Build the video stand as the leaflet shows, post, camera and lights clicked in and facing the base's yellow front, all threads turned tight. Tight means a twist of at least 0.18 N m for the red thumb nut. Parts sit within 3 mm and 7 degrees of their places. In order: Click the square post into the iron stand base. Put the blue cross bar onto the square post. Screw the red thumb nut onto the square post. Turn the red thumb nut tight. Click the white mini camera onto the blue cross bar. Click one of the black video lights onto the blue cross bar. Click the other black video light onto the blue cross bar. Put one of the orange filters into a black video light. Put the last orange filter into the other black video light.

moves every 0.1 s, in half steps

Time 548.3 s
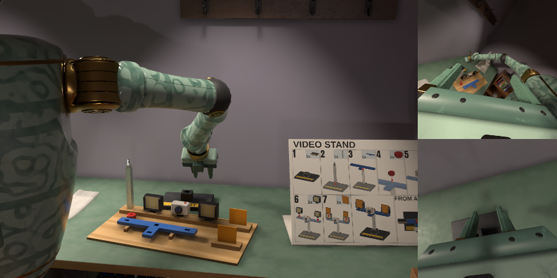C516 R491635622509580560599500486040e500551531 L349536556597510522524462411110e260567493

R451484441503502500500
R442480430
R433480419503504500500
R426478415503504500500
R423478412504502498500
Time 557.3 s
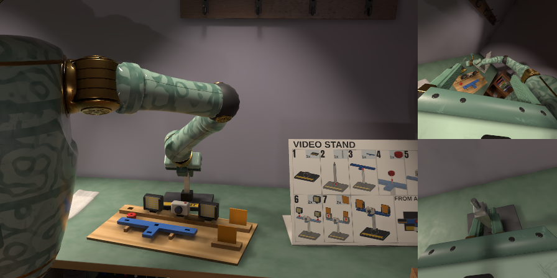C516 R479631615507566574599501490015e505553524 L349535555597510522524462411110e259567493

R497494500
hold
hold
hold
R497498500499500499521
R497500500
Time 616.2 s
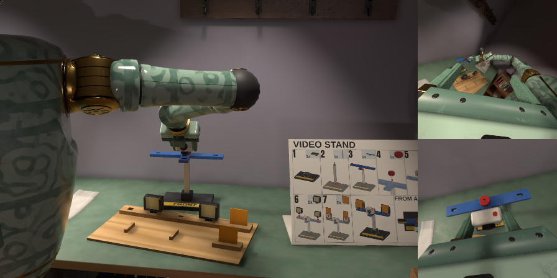C516 R478604601508570571599499489053e515543508 L349536556597510522524462411110e259567493

hold
R500498500
hold
hold
R499504499
R497508497
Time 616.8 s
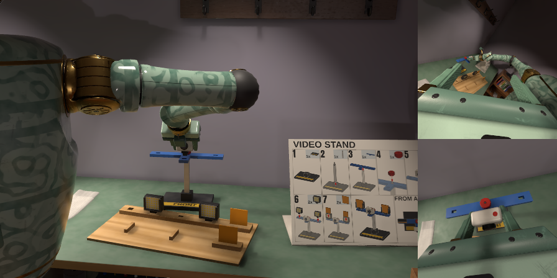C516 R478605603507570571600500490053e515543508 L349536556597510522524462411110e259567493

hold
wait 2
R499500499
hold
R497502500
R499506499
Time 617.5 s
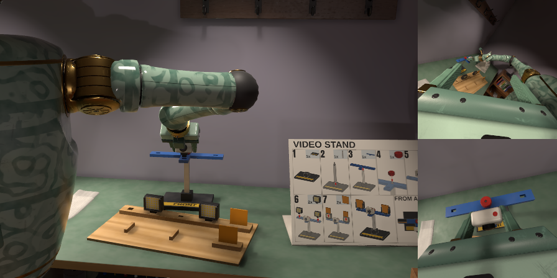C516 R477606603507570571600500490053e514543509 L349536555597510522524462411110e260567493

R499510499
R499512499
R499512499
R501510499
R501510499
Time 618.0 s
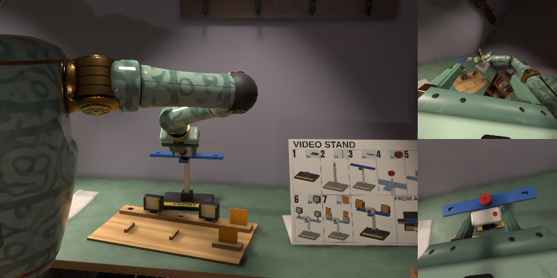C516 R477609603507570571600500491053e514544509 L349536555597510522524462411110e260567493

R501510499
R500516497
R501520499
R501526499
R501530499
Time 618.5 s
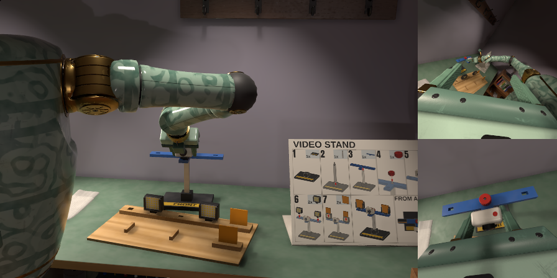C516 R477609602507569572600500490053e514545509 L349535555597509522523462411110e260567493

R500500500497500500500
hold
hold
hold
hold
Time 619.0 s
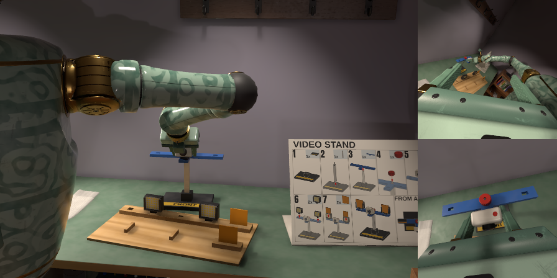C516 R477609603507569572600500490053e514545509 L349535555597509522524462411110e260567493

hold
R500498497
R500494497
hold
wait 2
R499498499499500499521
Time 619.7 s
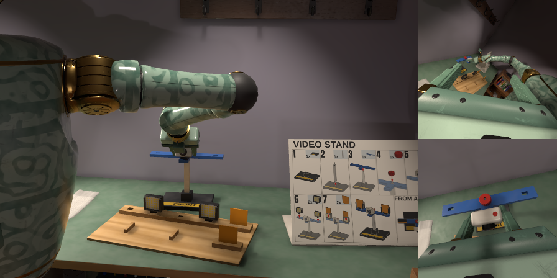C516 R477609603507569572600500490053e514544509 L349536556597510522524462411110e260567493

R500500497
R500502497
hold
hold
hold
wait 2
